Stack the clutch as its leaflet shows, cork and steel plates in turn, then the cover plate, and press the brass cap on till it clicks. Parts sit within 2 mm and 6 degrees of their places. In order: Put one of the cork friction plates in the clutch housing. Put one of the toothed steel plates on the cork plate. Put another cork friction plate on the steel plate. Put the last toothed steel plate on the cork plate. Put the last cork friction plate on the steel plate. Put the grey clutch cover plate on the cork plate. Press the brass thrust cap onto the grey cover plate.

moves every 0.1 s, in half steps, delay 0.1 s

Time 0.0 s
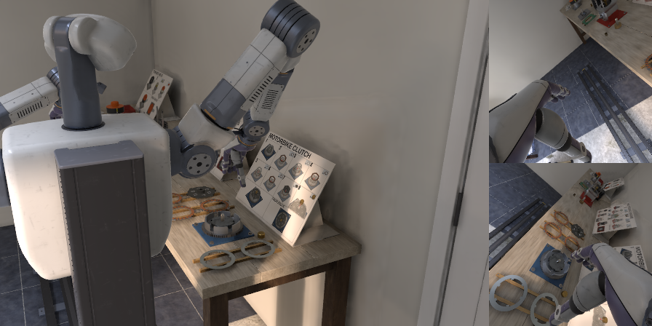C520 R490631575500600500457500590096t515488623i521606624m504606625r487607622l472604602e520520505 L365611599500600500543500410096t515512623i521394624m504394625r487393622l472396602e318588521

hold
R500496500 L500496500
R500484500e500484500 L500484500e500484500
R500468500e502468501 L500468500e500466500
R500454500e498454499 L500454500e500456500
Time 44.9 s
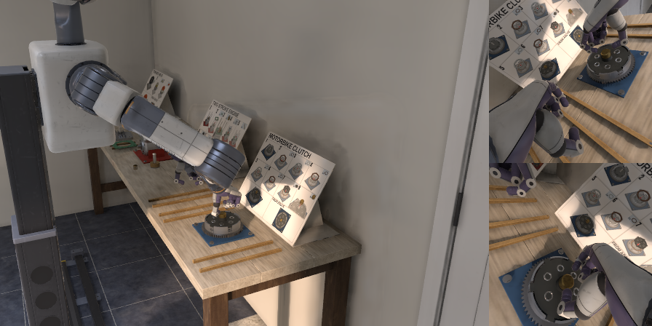C520 R479679613492599507556498583020t517522607i517572608m506543573r490540563l479539558e482599514 L448672652499599485400500508024t516480606i517426607m506456574r490460566l479461559e367589711

R520472418r500500502e498456424
R520484406r500500502e489456417
R523490402r500500502e481458417
R523494401e474460419
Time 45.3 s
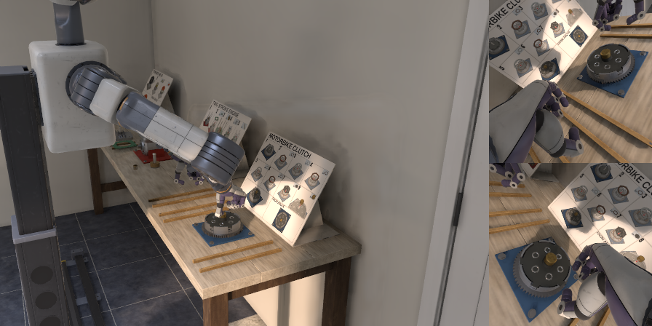C520 R484673596492599507555499583020t517522606i517572608m506543574r490540565l479539560e482590500 L448672652499599485400500508024t516480606i517426607m506456574r490460566l479461559e367589711

R523494402e471458422
R523494401e468454426
R521494408
R517496424
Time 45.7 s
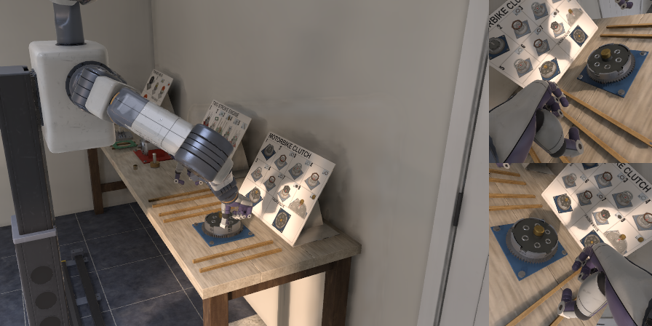C520 R489672575492599507555499583020t517522606i517572608m506543574r490540566l479539560e476581483 L448672652499599485400500508024t516480606i517426607m506456574r490460566l479461559e367589711

R512498447
R509500471
R505500489
R501500496
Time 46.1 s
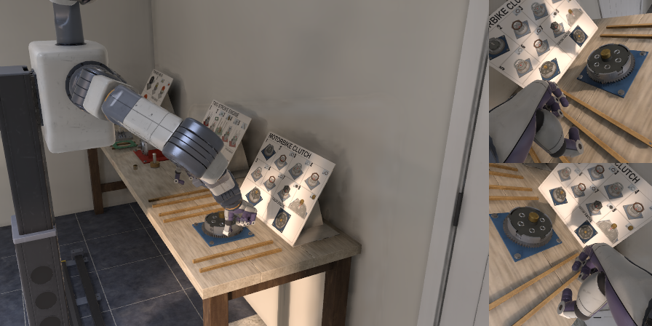C520 R491671565491599507555499583020t517522606i517572608m506543574r490540566l479539560e471576475 L448672652499599485400500508024t516480606i517426607m506456574r490460566l479461559e367589711

R501500498
hold
hold
hold
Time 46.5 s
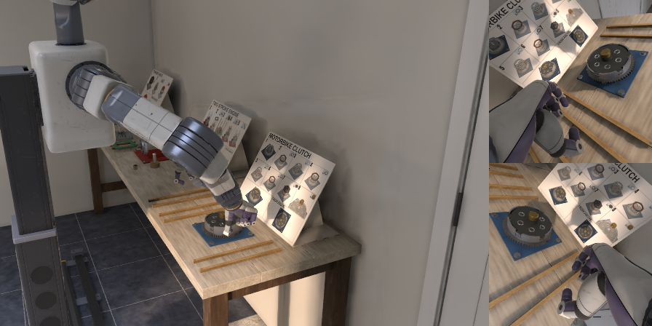C520 R491671565491599507555499583020t517522606i517572608m506543574r490540566l479539560e471575475 L448672652499599485400500508024t516480606i517426607m506456574r490460566l479461559e367589711

hold
hold
hold
hold
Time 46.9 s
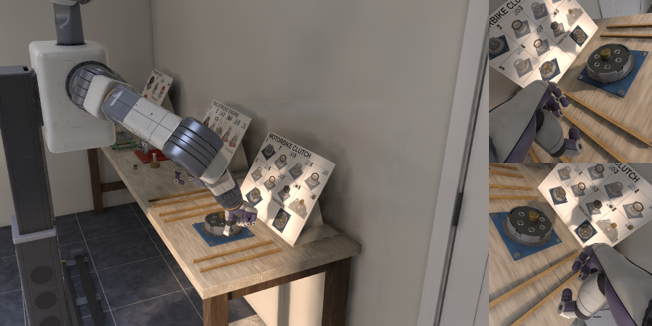C520 R491671565491599507555499583020t517522606i517572608m506543574r490540566l479539560e471575475 L448672652499599485400500508024t516480606i517426607m506456574r490460566l479461559e367589711

done
